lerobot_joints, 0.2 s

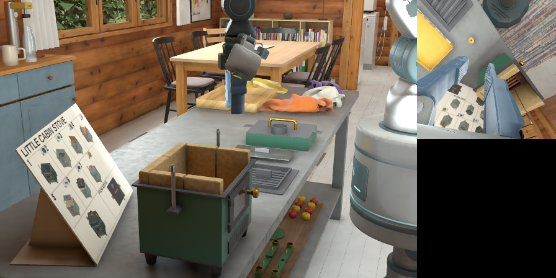R joints -6 18 119 -1 44 -9, 478 44 292, 0 -1 -100, -26 96 -1, 36. Torso joints 241. Base. Camera 479 1291 590, 5 -96 -29, -100 -5 0
{"j1.pos": -6.0, "j2.pos": 17.8, "j3.pos": 118.7, "j4.pos": -0.9, "j5.pos": 43.6, "j6.pos": -8.6, "grip.pos": 41, "t1.pos": 240.8, "forward.pos": 0.0, "left.pos": 0.0, "turn_left.pos": 0.0}

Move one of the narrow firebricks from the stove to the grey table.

{"j1.pos": -13.5, "j2.pos": 20.9, "j3.pos": 113.9, "j4.pos": 0.1, "j5.pos": 45.1, "j6.pos": 5.4, "grip.pos": 41, "t1.pos": 240.8, "forward.pos": 0.1, "left.pos": 0.0, "turn_left.pos": 0.0}
